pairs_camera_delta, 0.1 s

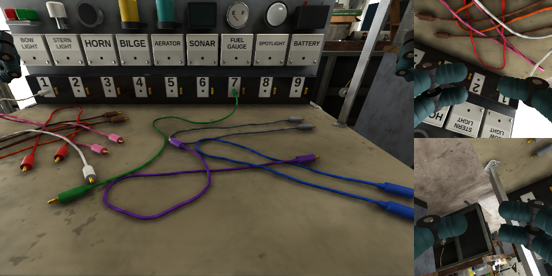R 344 -97 305, 0 33 94, -93 -36 12, 26, tips 0 -22 130, 12 21 131, -12 21 131. L -336 -93 303, 0 33 94, -93 34 -12, 26, tips 0 22 130, 12 -21 131, -12 -21 131. Base. Head 0 29. Camera 192, 0 -88 -48

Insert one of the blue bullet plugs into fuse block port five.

R: position x=+0 y=+0 z=+0 grip=-1 thumb thumb_x=+0 thumb_y=+0 thumb_z=+0 index index_x=+0 index_y=+0 index_z=+0 middle middle_x=+0 middle_y=+1 middle_z=+0 | L: position x=+21 y=+5 z=-4 rotation rx=+0.0 ry=+0.9 rz=+0.5 grip=+1 thumb thumb_x=+0 thumb_y=+0 thumb_z=+0 index index_x=+0 index_y=+0 index_z=+0 middle middle_x=+0 middle_y=+0 middle_z=+0
